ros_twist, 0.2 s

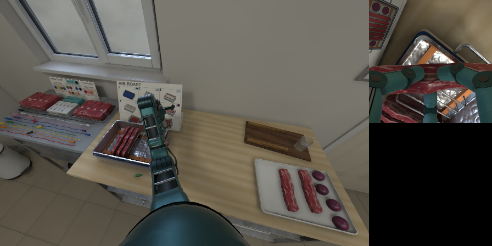R 602 142 129, 0 -1 -100, -100 8 0, 24, tips 0 -18 151, 16 9 150, -21 12 152. Base. Head 0 47. Camera 110 0 699, 68 0 -73, 0 -100 0

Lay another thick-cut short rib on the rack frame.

twist: {linear: {x: 0.000, y: 0.000, z: 0.000}, angular: {x: 0.00, y: 0.00, z: 0.00}}
gripper: {position: 0.008}
thumb: {thumb_x: 0.000, thumb_y: -0.006, thumb_z: 0.003}
index: {index_x: 0.003, index_y: 0.003, index_z: 0.005}
middle: {middle_x: 0.000, middle_y: 0.000, middle_z: 0.000}
cmd_vel: {linear: {x: 0.000, y: 0.000}, angular: {z: 0.00}}
head: {pan: 0.00, tilt: 0.00}
